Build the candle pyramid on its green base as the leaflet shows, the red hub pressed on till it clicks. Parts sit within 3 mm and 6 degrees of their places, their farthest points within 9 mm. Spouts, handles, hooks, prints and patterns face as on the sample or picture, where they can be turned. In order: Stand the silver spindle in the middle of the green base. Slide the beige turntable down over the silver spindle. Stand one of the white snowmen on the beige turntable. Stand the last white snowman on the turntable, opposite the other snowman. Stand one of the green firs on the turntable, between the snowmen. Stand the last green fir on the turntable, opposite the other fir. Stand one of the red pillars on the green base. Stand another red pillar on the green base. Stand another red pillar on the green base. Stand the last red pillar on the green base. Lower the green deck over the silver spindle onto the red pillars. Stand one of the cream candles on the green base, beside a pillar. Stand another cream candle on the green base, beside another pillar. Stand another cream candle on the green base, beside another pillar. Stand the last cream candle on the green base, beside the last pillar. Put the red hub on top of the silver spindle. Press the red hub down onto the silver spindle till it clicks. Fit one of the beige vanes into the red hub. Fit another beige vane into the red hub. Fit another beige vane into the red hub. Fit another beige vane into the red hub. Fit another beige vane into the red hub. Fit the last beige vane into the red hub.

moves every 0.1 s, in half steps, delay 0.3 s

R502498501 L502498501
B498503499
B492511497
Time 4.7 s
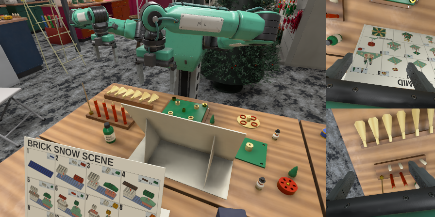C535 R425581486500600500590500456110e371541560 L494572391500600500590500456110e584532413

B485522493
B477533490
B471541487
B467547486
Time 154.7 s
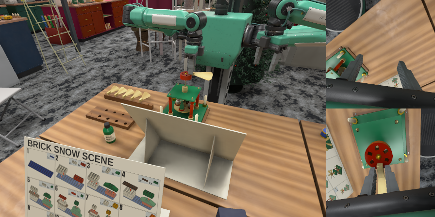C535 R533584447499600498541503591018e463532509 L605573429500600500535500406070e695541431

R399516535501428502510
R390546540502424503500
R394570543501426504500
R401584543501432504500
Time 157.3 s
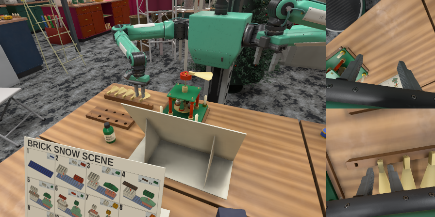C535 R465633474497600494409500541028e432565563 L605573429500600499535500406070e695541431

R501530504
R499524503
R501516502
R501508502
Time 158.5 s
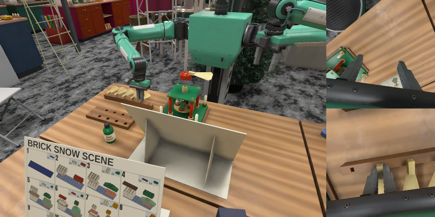C535 R465640474497600494409500541011e432568562 L605573429500600499535500406070e695541431

R522418500500496500500
R542402494502490499500
R566394481502482499500
R586400475504478499500
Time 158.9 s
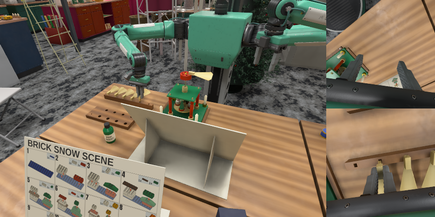C535 R466632475497600493409500541011e431565563 L605573429500600499535500406070e695541431

R597404470504474499500
R601404468503472498500e528448415
R599404469503472498500
R599402472503474498500
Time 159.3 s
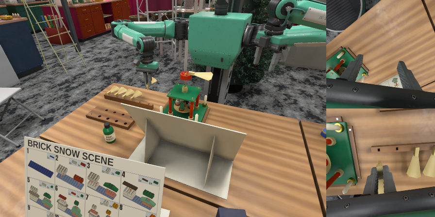C535 R481611470498600495404500528011e433557555 L604573429500600499535500406070e695541431

R600404473503474501500
R599408472503474501500
R597428473503476498500
R589452475503480498500
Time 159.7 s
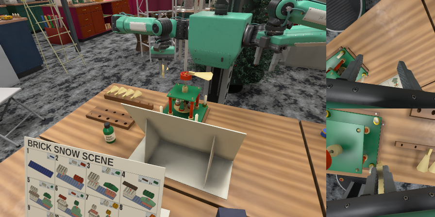C535 R505588463500600498400500506011e443543532 L605573429500600499535500406070e695541431

R567480482502486499500e543478448
R544502491
R519508497
hold
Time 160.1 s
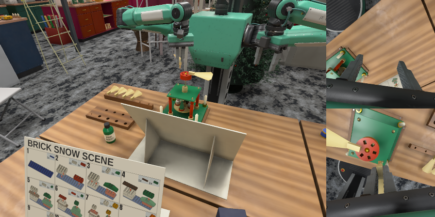C535 R523577457500600500400500491011e454536518 L605573429500600500535500406070e695541431

hold
hold
hold
hold
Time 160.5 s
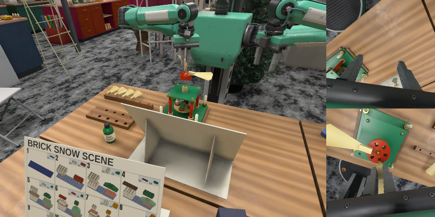C535 R526578456501600500400501491011e455535516 L605573429500600499535500406070e695541431

hold
R498500504
hold
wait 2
R501508504
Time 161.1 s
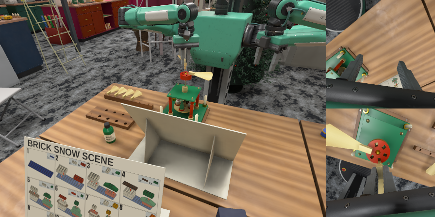C535 R526578457501600500400500491011e455536516 L605573429500600500535500406070e695541431

R502518503
R501520502
R501516502
R499514503
R499512503
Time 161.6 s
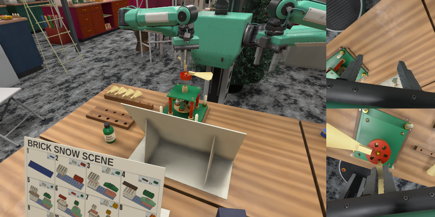C535 R526582457501600500400501491011e455537516 L605573429500600500535500406070e695541431

hold
hold
R499506503
hold
